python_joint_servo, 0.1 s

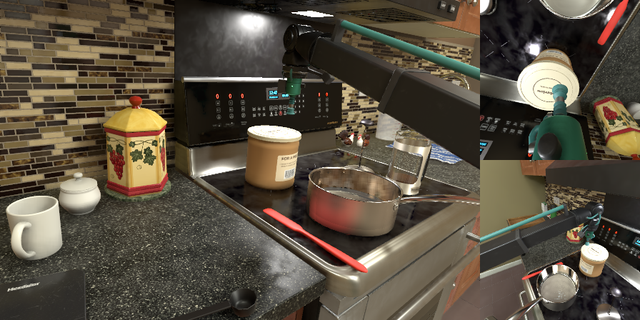R joints 42 106 210 210 0 -105 -42, 694 -581 227, 0 0 -100, 0 100 0, 40. Torso joints 598. Camera 523 274 373, 32 -89 -32, -93 -36 7
arm.servo_j([0.734, 1.842, 0.210, 0.210, 0.000, -1.841, -0.734])
arm.gripper.move(0.040)
torso.move(0.598)

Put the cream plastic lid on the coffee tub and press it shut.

arm.servo_j([0.735, 1.846, 0.205, 0.205, 0.000, -1.846, -0.734])
